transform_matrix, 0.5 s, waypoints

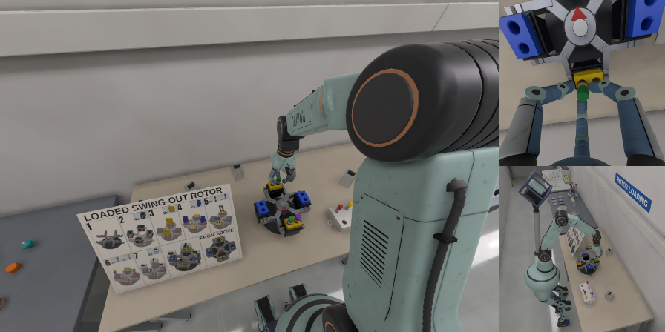R 436 -47 148, 2 1 -100, 65 76 2, 26, tips 0 -21 146, 18 10 146, -18 11 146. Base. Camera 52 188 683, 66 -18 -73, -27 -96 0
matrix: -0.762 0.648 0.020 0.436 0.648 0.762 0.010 -0.047 -0.009 0.020 -1.000 0.148; gripper: 0.026; thumb: 0.000 -0.021 0.146; index: 0.018 0.010 0.146; middle: -0.018 0.011 0.146
base: 0.000 0.000 0.000

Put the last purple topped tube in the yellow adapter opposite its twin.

matrix: -0.762 0.648 0.019 0.400 0.648 0.762 0.010 -0.126 -0.008 0.020 -1.000 0.180; gripper: 0.027; thumb: 0.000 -0.022 0.146; middle: -0.019 0.011 0.146
base: 0.000 0.001 0.000
